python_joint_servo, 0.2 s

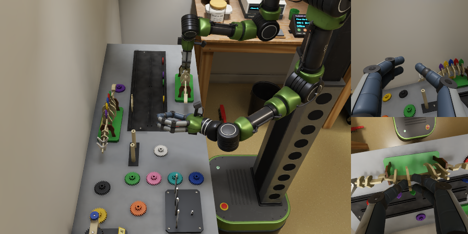R joints -10 -8 109 -34 -106 -84, 402 -211 993, 2 12 -99, 7 99 12, 7, tips 0 -11 146, 12 13 147, -12 13 147. L joints 31 -17 100 85 -71 -25, 526 279 1128, 99 -5 12, -1 -94 -34, 22, tips 0 20 145, 12 -19 147, -12 -19 147. Torso joints 830. Base. Camera 546 1059 1945, -6 -69 -72, -100 4 5
right.servo_j([-0.167, -0.145, 1.908, -0.589, -1.853, -1.474])
right.gripper.move(0.007)
right.move_thumb(0.000, -0.011, 0.146)
right.move_index(0.012, 0.013, 0.147)
right.move_middle(-0.012, 0.013, 0.147)
left.servo_j([0.550, -0.296, 1.749, 1.478, -1.246, -0.430])
left.gripper.move(0.022)
left.move_thumb(0.000, 0.020, 0.145)
left.move_index(0.012, -0.019, 0.147)
left.move_middle(-0.012, -0.019, 0.147)
torso.move(0.830)
base.move(0.000, 0.000, 0.000)

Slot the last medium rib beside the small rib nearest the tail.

right.servo_j([-0.167, -0.139, 1.952, -0.598, -1.894, -1.503])
right.move_thumb(0.000, -0.011, 0.145)
right.move_middle(-0.012, 0.013, 0.146)
